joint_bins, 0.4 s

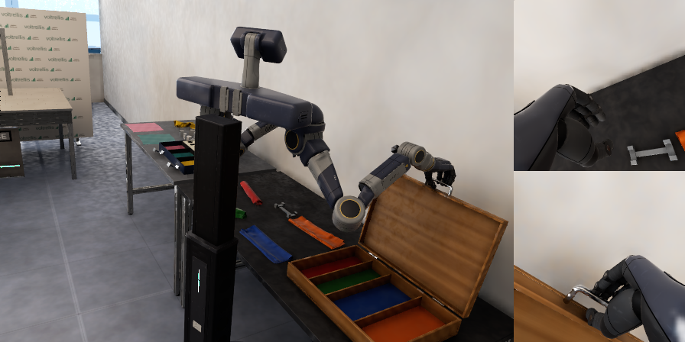R joints -77 -58 120 101 57 -57 1, 440 -572 1290, 42 -16 -89, 83 -32 45, 13, tips 16 28 123, 21 56 126, 4 56 125, -13 55 121, -28 58 110. L joints 19 51 -38 78 23 -87 19, 611 149 1163, -9 -1 -100, -99 8 9, 28, tips 15 -25 124, 21 -69 125, 4 -68 125, -12 -69 122, -28 -71 109. Torso joints 808. Base. Camera -1058 -931 1799, 73 58 -35, 64 -76 8

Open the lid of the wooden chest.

124 126 128 124 127 128 130 92 129 129 129 128 128 128 128 128 128 128 128 128 128 128 128 128 128 128 129 128 128 128 75 128 128 128 128 128 128 128 128 128 128 128 128 128 128 128 128 128 128 128
